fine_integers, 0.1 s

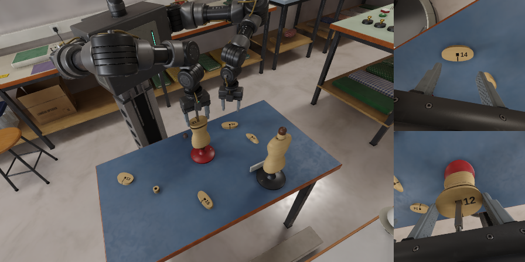R 445 1 228, 0 0 -100, -36 -93 0, 78. L 430 240 123, 0 0 -100, 87 49 0, 62. Base. Camera 947 -413 809, -55 44 -71, 70 70 -11
44541,60,22792,-30852,5691,-24,7789,42976,23954,12272,-15811,-27139,21,6249,0,0,0

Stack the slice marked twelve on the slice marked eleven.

44557,72,22077,-30841,5701,-43,9289,42959,23945,12279,-15808,-27136,30,6249,-3,0,2
